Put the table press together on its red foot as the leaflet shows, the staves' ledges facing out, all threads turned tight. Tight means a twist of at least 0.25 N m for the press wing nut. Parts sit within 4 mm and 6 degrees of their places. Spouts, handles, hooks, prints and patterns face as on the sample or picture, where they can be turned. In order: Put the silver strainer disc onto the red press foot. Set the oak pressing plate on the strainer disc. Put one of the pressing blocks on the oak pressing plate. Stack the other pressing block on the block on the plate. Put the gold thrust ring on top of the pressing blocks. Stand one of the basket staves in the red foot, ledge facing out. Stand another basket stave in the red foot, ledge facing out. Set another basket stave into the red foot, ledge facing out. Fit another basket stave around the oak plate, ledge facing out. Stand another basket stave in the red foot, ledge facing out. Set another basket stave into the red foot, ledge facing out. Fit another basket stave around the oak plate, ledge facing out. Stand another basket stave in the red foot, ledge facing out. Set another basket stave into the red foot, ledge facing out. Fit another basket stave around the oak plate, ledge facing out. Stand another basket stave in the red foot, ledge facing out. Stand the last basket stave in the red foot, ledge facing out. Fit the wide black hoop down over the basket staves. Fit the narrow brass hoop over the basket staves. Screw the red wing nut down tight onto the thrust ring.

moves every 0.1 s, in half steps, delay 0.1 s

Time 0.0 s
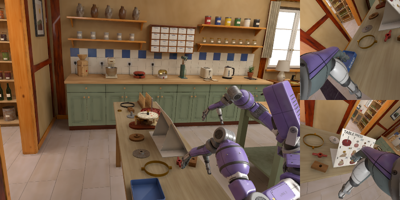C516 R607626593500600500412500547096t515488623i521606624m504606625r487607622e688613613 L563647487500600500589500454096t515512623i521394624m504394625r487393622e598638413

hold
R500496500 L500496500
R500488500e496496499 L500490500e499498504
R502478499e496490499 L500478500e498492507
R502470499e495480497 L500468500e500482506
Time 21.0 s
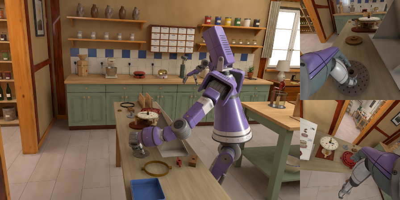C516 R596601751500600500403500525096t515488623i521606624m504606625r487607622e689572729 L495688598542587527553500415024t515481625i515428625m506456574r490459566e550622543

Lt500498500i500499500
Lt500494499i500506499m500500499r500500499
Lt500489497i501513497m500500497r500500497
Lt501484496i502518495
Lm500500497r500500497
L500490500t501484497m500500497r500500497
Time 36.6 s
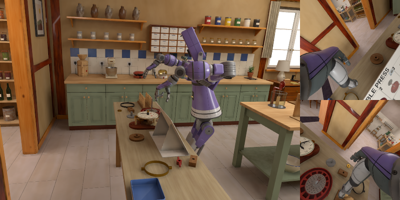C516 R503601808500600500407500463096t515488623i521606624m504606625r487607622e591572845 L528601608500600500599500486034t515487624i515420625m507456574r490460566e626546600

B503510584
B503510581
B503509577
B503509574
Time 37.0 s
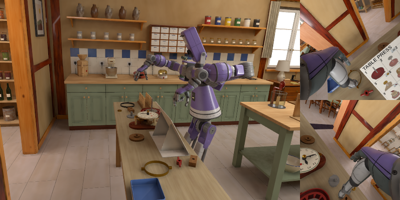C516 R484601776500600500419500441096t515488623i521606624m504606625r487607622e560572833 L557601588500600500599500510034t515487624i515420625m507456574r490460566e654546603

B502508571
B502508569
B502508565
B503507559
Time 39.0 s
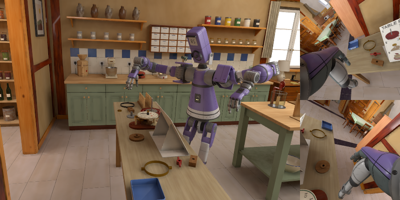C516 R473601697500600500459500409096t515488623i521606624m504606625r487607622e511572785 L630601571500600500581500559034t515487624i515420625m507456574r490460566e706546633

Ri498500500m500485500r500492501
Ri496500500m500453485r500462496
Ri495500500m501444465r502437471
Ri496500500m502456453r502445450
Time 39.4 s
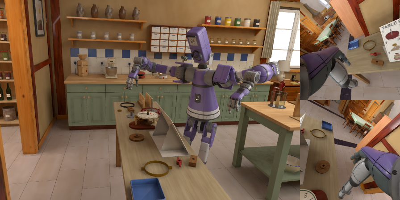C516 R473601697500600500459500409094t515488623i519606624m504588624r487595623e511572785 L630601571500600500581500559034t515487624i515420625m507456574r490460566e706546633

Rm502481463r503470453
Rr501494471
Rm501499493
Rr500501495
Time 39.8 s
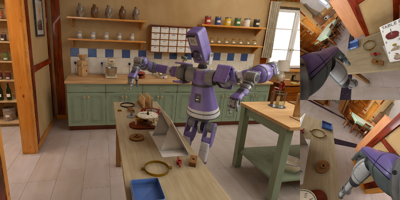C516 R473601697500600500459500409072t515488623i515605624m506544576r490539571e511572785 L630601571500600500581500559034t515487624i515420625m507456574r490460566e706546633

R500504492t500505501i500490501
R498514480499500498500t500511502i500484502
R501534466496500493500t500511501i500484501
R506558457495502489500t500513500i500494500
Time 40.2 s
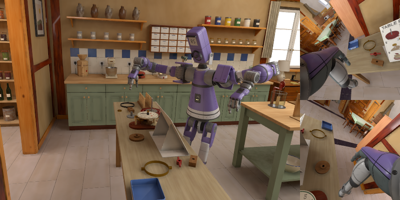C516 R473602695500600500459500409062t515492624i515596625m507544574r490540566e510572784 L630601571500600500581500559034t515487624i515420625m507456574r490460566e706546633

R512578453494502485500t500510500i500496500
R517590449491502484500t500509501i500489500r500500499
R517592451491502484500t500501500i500497500r500499500
R519596451491502482500t500507500i500494500r500500499
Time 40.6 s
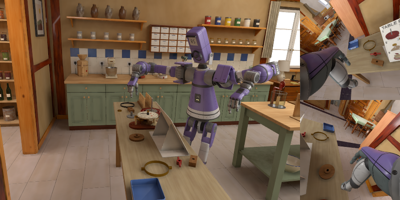C516 R475617686510599495458500409044t515506625i515586626m507544574r490540566e506573779 L630601571500600500581500559034t515487624i515420625m507456574r490460566e706546633

R517596451491502482500t500500499i500504500r500500501
R517594451491502482500
R515594450491504482500
R514594448491504482500
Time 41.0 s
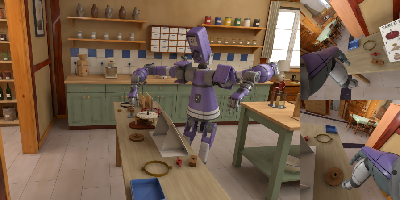C516 R480637675523597489457500410040t515509624i515584626m507544574r490540566e501576771 L630601571500600500581500559034t515487624i515420625m507456574r490460566e706545633

R512594449491504482500r500500499e477530440
R511596449491504482500e480536437
R508594454489504484500e488548441
R508598460492504486500e495560445
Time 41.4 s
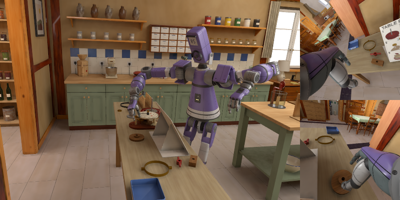C516 R483656664536592482454500411042t515507624i515586626m507544574r490540566e497583759 L630601571500600500581500559034t515487624i515420625m507456574r490460566e706545633

R503580472493504490500e501556458
R503562487496502493500
R501538496497500497500
hold
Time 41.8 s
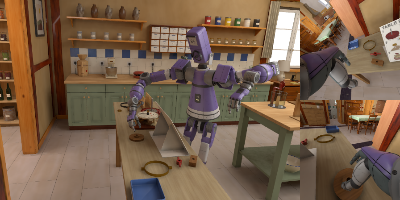C516 R484673658544587477453500412042t515507624i515586626m507544574r490540566e496595750 L630601571500600500581500559034t515487624i515420625m507456574r490460566e706546633

hold
hold
hold
R499512502
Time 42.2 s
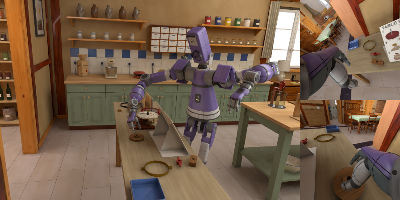C516 R484675657544587476453500412042t515507624i515586626m507544574r490540566e497596749 L630601571500600500581500559034t515487624i515420625m507456574r490460566e706545633

R497526503
R497538505
R497542503
R499540502500502500500
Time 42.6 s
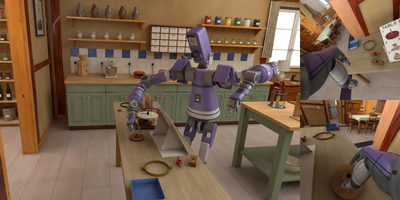C516 R484681658544587477453500412042t515507624i515586626m507544574r490540566e498600748 L630601571500600500581500559034t515487624i515420625m507456574r490460566e706546633

R501532502
R501518502
hold
hold
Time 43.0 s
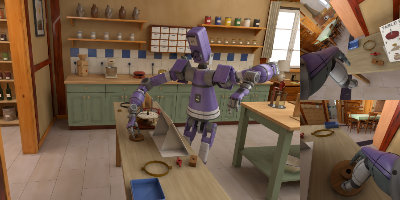C516 R484686658544587476452500412042t515507624i515586626m507544574r490540566e499604747 L630601571500600500581500559034t515487624i515420625m507456574r490460566e706546633

hold
Rt500506500i500495500
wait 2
Rt500504500i500495500
Rt500504500i500495500
Ri500495500
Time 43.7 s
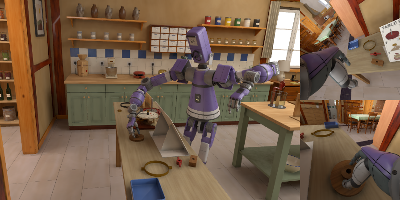C516 R484686658544587476452500412034t515513624i515580626m507544574r490540566e499604747 L630601571500600500581500559034t515487624i515420625m507456574r490460566e706546633

Rt500504500i500499500
Rt500504500i500501500
Rt500502500i500496499
Rt500508499i500490498m500500498r500500498
Rt500513498i501483497m500500497r500500497
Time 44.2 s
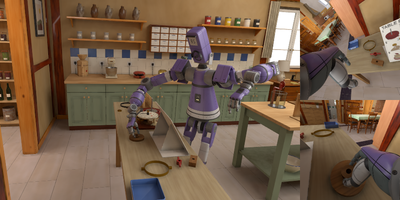C516 R484686658544587476452500412029t515517624i515577625m507544574r490540566e499604747 L630601571500600500581500559034t515487624i515420625m507456574r490460566e706546633

Rt501515498m500500497
R498492501t501516497i502484497m500500497r500500497
R494476502m500500497r500500497
R482456509500504500500m500500497
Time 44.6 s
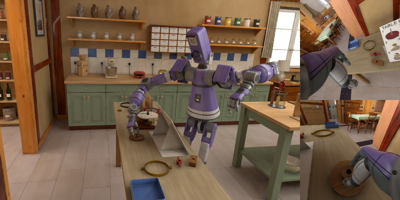C516 R483685658544587476452500412027t515517624i515575625m507544570r490540562e499604747 L630601571500600500581500559034t515487624i515420625m507456574r490460566e706546633

R463438523500512500500m500500497r500501497
R450424537500520500500e492440544
R453414540499524498500m500500497r500501497e496432553
R457406539498528499500e499430554
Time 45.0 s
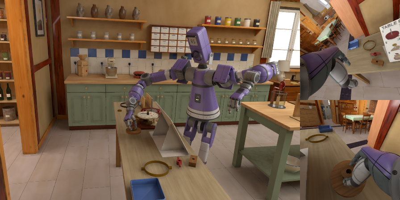C516 R475672664541587472444500417027t515518624i515575625m507544567r490541559e497595753 L630601571500600500581500559034t515487624i515420625m507456574r490460566e706546633

R460406534500530500500
R454400528500534500500m500501498r500501498
R453404517499536498500
R449410510499536498500
